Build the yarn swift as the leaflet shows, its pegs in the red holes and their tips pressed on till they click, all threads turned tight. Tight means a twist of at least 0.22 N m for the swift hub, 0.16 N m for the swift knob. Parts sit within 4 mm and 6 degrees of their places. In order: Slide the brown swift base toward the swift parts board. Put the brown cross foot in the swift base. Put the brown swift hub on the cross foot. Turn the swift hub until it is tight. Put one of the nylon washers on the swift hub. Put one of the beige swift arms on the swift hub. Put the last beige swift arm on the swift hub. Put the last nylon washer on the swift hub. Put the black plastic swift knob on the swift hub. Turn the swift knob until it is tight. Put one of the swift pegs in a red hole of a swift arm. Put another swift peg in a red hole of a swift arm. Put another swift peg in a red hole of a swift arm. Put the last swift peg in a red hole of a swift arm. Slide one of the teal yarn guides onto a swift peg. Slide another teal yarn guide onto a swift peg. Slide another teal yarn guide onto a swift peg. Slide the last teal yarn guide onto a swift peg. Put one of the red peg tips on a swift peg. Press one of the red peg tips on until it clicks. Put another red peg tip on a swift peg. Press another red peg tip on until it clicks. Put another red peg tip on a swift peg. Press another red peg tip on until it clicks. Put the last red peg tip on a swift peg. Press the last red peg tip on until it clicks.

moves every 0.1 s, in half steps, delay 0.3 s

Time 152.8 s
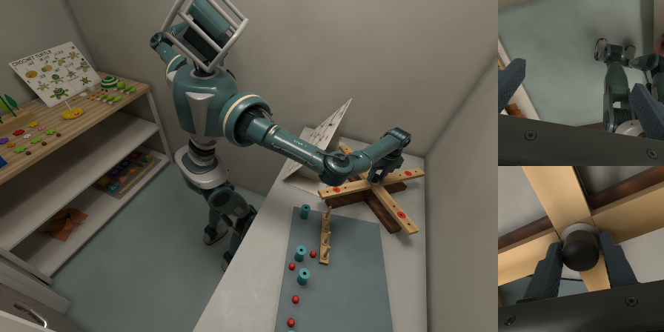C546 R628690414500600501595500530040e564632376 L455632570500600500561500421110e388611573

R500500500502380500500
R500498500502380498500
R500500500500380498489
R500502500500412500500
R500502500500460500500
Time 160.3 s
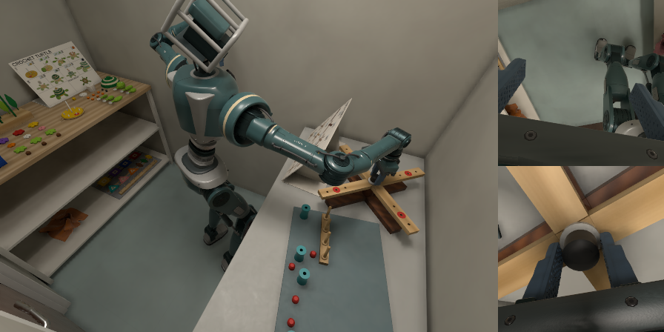C546 R628691414499600500492500600040e564632376 L455632570500600500561500421110e388611573

R500500500500512500500
R500500500500556500500
R500500500500598502500
R500500500500616502500
R500500500500618502500
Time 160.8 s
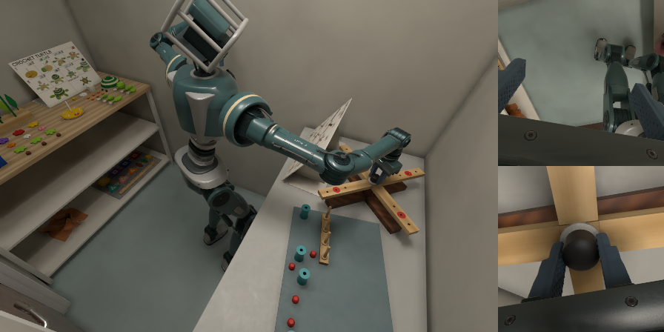C546 R628691414500600500467500595033e564631376 L455632570500600500561500421110e388611573

R500500500500620502500
R500500500498620502500
R500500500498620502500
R500500500500620502500
R500500500500620502500
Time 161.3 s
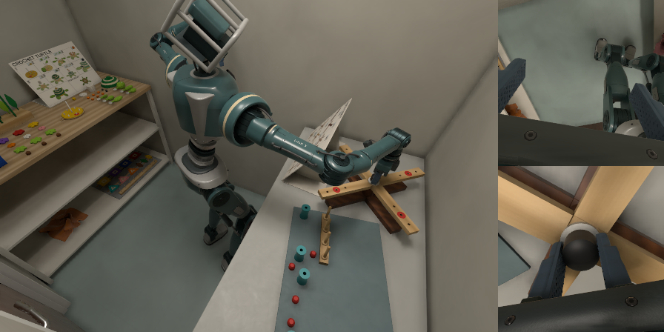C546 R628691414500600500564500577033e564632376 L455632570500600500561500421110e388611573

R500500500501618504500
R500500500501620504500
R500500500501620504500
R500500500500620502500
R500500500501620504500
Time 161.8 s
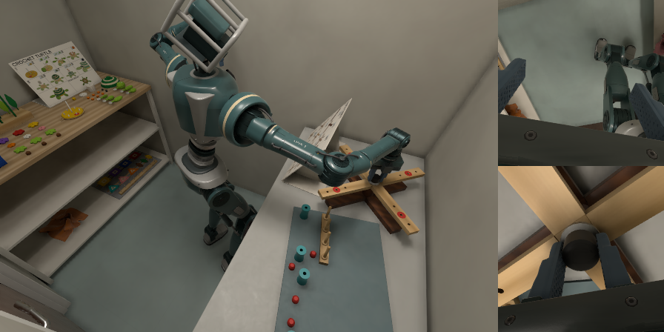C546 R628691414500600500597500477033e563632375 L455632570500600500561500421110e388611573

R500500500501618504500e502494502
R500500500500620502500
R500500500500620502500
R500500500500620502500
R500500500500620502500
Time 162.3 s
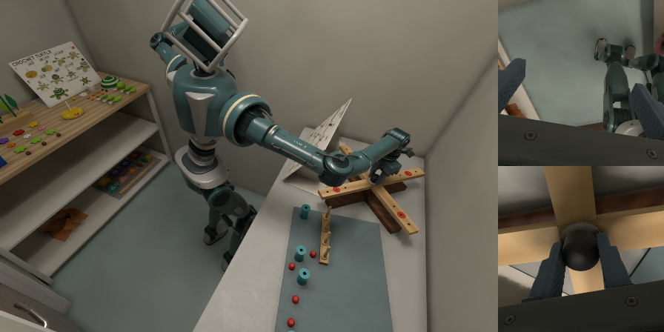C546 R628691414500600500522500402033e564632376 L455632570500600500561500421110e388611573

R500500500500620502500
R500500500500618502500
R500500500500620502500
R500500500500620502500
R500500500501620504500
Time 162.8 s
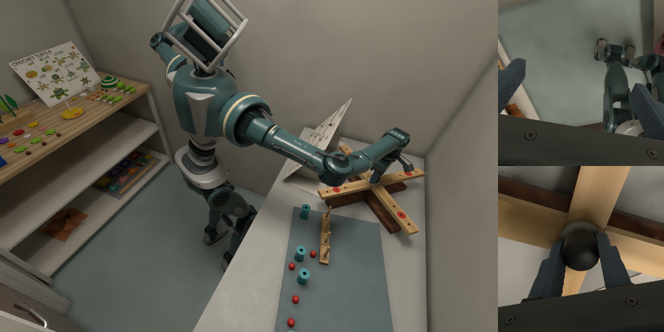C546 R628691414500600500422500438033e564633376 L455632570500600500561500421110e388611573

R500500500501620504500
R500500500501608504500
R500500500501566504500
hold
hold
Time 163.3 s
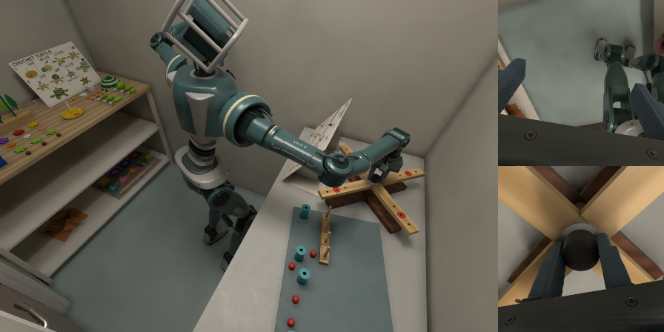C546 R628691415501600500410500543033e564633376 L455632570500600500561500421110e388611573

R500500500500500502510
R500500500500500502507
hold
R498500500502468500500
R498500500502420500500
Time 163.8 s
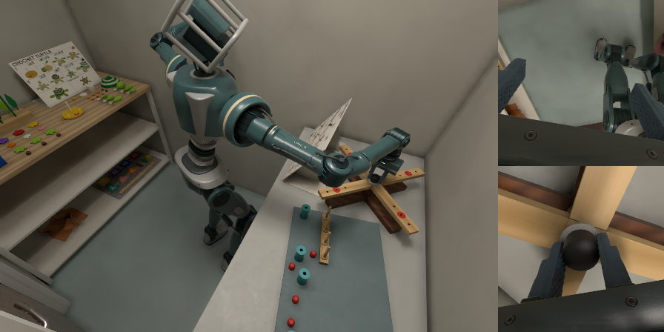C546 R628691414500600500426500567037e564634376 L455632570500600500561500421110e388611573

R498500500500390500500
R500500500500382498500
R500500500502380498500
R500500500502382500500
R500500498500380498500
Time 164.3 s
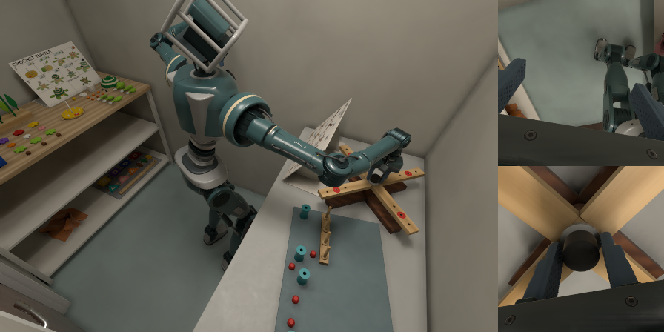C546 R628691414499600500403499524040e564634376 L455632570500600500561500421110e388611573

R500500500500380498500
R500500498500382498500
R500500500502380500500
R500500500502380500500
R500500500502382498500
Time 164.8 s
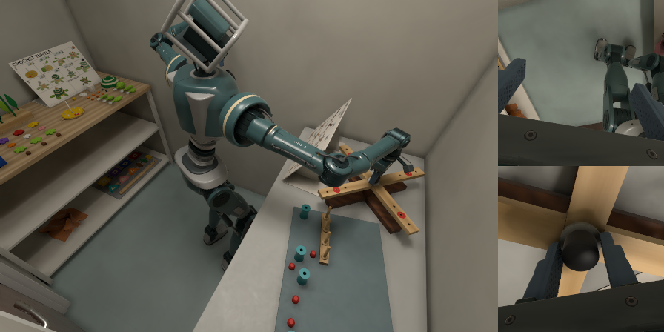C546 R628691414500600500436500423040e564633376 L455632570500600500561500421110e388611573

R500500498500382498500
R500500498500380498500
R502500500502380498500
R502500500502380500500e500494500
R500500500500382500500
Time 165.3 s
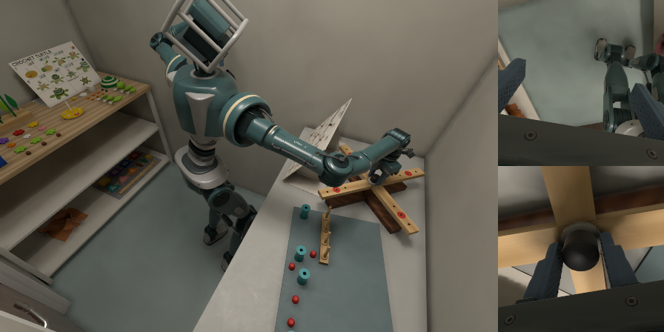C546 R628691414499600500540500409040e564633376 L455632570500600500561500421110e388611573

R500500502500382498500
R500500500502380498500
R500500500502380500500
R500500500500380500500
R500500502500380498500
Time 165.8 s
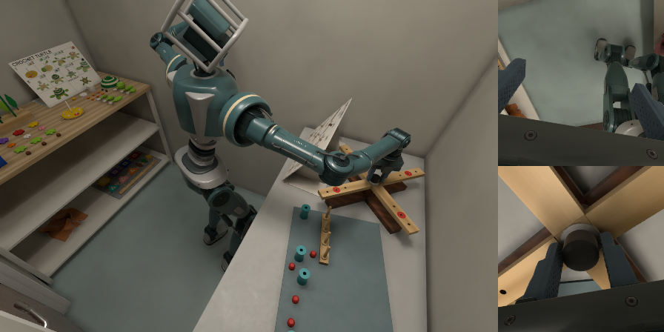C546 R628691414500600500600500496040e564632376 L455632570500600500561500421110e388611573

R500500500502382498500
R500500500502382500500
R500500500500380500500
R500500502500380498488
R500500500500412498500
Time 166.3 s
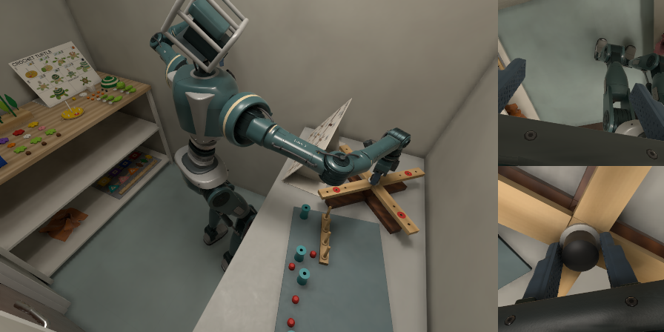C546 R628691414500600501547500588040e564632376 L455632570500600500561500421110e388611573

R500500500500460500500
R500500500500490500500
hold
R500500500500532500500
R500500500500580500500
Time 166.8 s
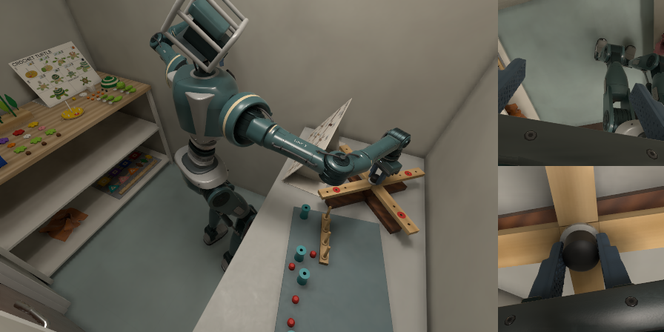C546 R628691414499600500465500594033e564632376 L455632570500600500561500421110e388611573

R500500500500610502500
R500500500500618502500
R500500500498618502500e500494500
R500500500498620502500
R500500498498620502500
